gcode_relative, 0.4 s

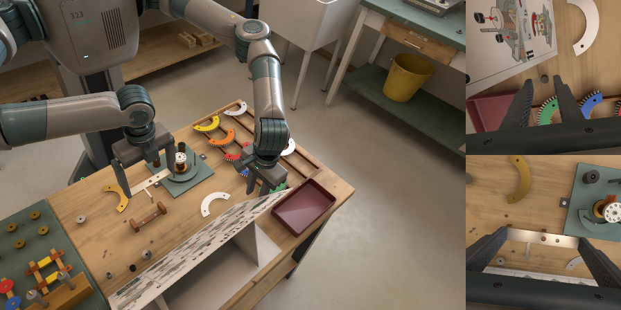R 587 -133 124, 1 0 -100, 0 100 0, 123. L 776 98 55, 0 0 -100, -100 -1 0, 35. Base. Camera 1067 -339 821, -44 48 -76, 66 75 9

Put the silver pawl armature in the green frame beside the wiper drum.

T1 G91 G1 X-67.0 Y77.6 Z1.5 A0.0 B0.0 C0.0 S117.5
T2 G91 G1 X-0.1 Y0.4 Z0.1
